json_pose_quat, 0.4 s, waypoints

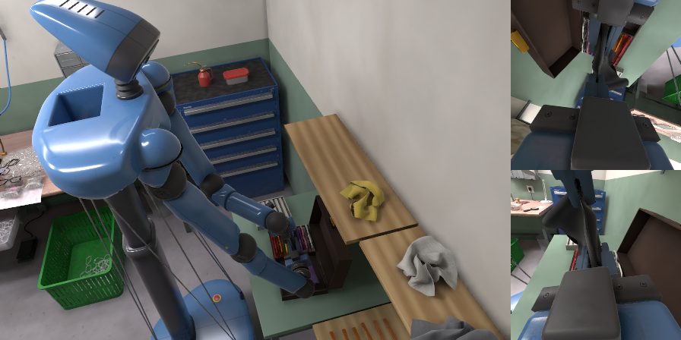R 474 -104 177, 13 99 -5, 96 -11 26, 22. L 451 -103 267, 28 48 -83, -96 11 -26, 3. Base. Camera 201 -1064 1463, 12 75 -66, 97 -24 -9
{"right": {"position": [0.474, -0.104, 0.177], "rotation": [0.383, -0.478, -0.546, -0.572], "gripper": 0.022}, "left": {"position": [0.451, -0.103, 0.267], "rotation": [0.279, -0.662, 0.691, 0.080], "gripper": 0.003}, "base": [0.000, 0.000, 0.000]}

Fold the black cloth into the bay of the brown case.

{"right": {"position": [0.474, -0.105, 0.177]}, "left": {"position": [0.451, -0.104, 0.267], "rotation": [0.278, -0.662, 0.691, 0.081], "gripper": 0.000}}
